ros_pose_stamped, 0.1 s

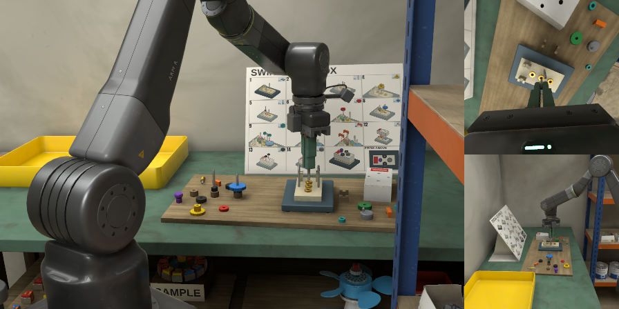R 630 -4 99, 0 0 -100, -54 -84 0, 4. Base. Camera -322 -582 467, 73 61 -30, 63 -77 -4
pose: {position: {x: 0.6296, y: -0.0042, z: 0.0993}, orientation: {x: -0.959, y: 0.283, z: 0.001, w: 0.000}}
gripper: {position: 0.0044}
base: {forward: 0.0000, left: 0.0000, turn_left: 0.000}

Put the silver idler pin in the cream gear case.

pose: {position: {x: 0.6294, y: -0.0038, z: 0.0972}, orientation: {x: -0.959, y: 0.283, z: 0.000, w: 0.000}}
gripper: {position: 0.0000}
base: {forward: 0.0000, left: 0.0001, turn_left: 0.000}
